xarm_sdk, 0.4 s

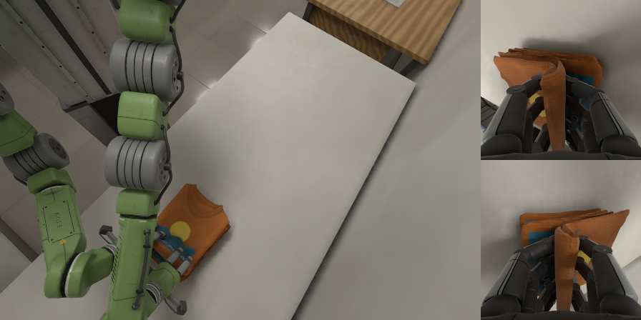R 395 -61 886, -10 47 -88, -35 81 47, 3, tips 18 -6 146, 18 13 147, -18 12 147, -18 -7 147. L 492 -26 885, -23 41 -88, 27 -84 -46, 3, tips 19 3 146, 18 -16 146, -18 -15 147, -18 4 146. Base. Camera 519 99 1622, -28 24 -93, 49 87 8
right.set_servo_cartesian([395.3, -61.1, 885.6, 152.0, 4.9, -159.3])
right.set_gripper_position(21)
right.move_thumb(18.4, -6.1, 145.8)
right.move_index(18.4, 13.1, 146.8)
right.move_middle(-18.4, 11.6, 147.0)
right.move_ring(-18.4, -7.4, 147.3)
left.set_servo_cartesian([491.9, -25.7, 884.6, -152.3, 4.9, 20.5])
left.set_gripper_position(20)
left.move_thumb(18.9, 2.9, 146.2)
left.move_index(18.4, -16.1, 146.4)
left.move_middle(-18.4, -15.1, 146.9)
left.move_ring(-18.4, 3.5, 146.2)
base.move(0.0, 0.0, 0.0)

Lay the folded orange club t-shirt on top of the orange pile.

right.set_servo_cartesian([397.1, -66.8, 885.7, 151.9, 4.9, -158.8])
right.set_gripper_position(0)
right.move_thumb(18.6, 19.2, 130.4)
right.move_index(18.4, -25.6, 122.2)
right.move_middle(-18.4, -28.6, 120.6)
right.move_ring(-18.4, 32.3, 119.5)
left.set_servo_cartesian([493.1, -30.3, 884.9, -151.8, 4.7, 20.5])
left.set_gripper_position(0)
left.move_thumb(18.7, -23.0, 129.5)
left.move_index(18.4, 22.5, 123.7)
left.move_middle(-18.4, 24.7, 122.4)
left.move_ring(-18.4, -31.8, 119.8)
base.move(0.0, -0.2, 0.0)
